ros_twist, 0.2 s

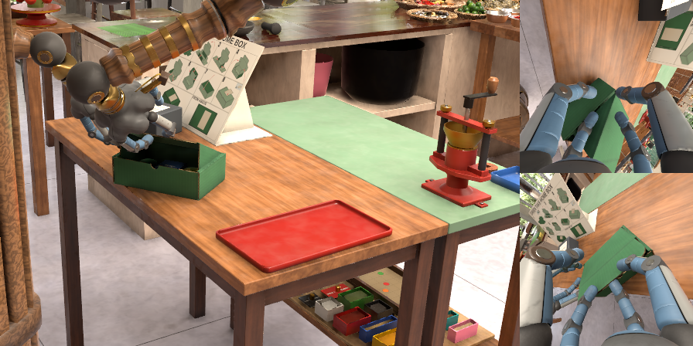R 543 -51 169, 82 -1 -57, -57 1 -82, 68, tips 0 -67 179, 39 0 179, 1 20 180, -39 1 179. L 683 85 96, 43 -48 -77, 90 33 30, 55, tips 0 37 179, 38 0 179, 0 -37 178, -37 0 179. Base. Camera -909 -846 724, 87 32 -37, 36 -93 4

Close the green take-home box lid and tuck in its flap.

right_twist: {linear: {x: -0.003, y: 0.002, z: -0.006}, angular: {x: -0.01, y: -0.16, z: 0.00}}
right_gripper: {position: 0.052}
right_thumb: {thumb_x: 0.000, thumb_y: 0.000, thumb_z: 0.000}
right_index: {index_x: 0.000, index_y: 0.000, index_z: 0.000}
right_middle: {middle_x: -0.004, middle_y: -0.013, middle_z: -0.006}
right_ring: {ring_x: -0.009, ring_y: 0.005, ring_z: -0.001}
left_twist: {linear: {x: 0.002, y: 0.001, z: -0.002}, angular: {x: 0.00, y: 0.00, z: 0.00}}
left_gripper: {position: 0.087}
left_thumb: {thumb_x: 0.000, thumb_y: 0.000, thumb_z: 0.000}
left_index: {index_x: 0.000, index_y: 0.000, index_z: 0.000}
left_middle: {middle_x: 0.000, middle_y: 0.000, middle_z: 0.000}
left_ring: {ring_x: 0.000, ring_y: 0.000, ring_z: 0.000}
cmd_vel: {linear: {x: 0.000, y: 0.000}, angular: {z: 0.00}}
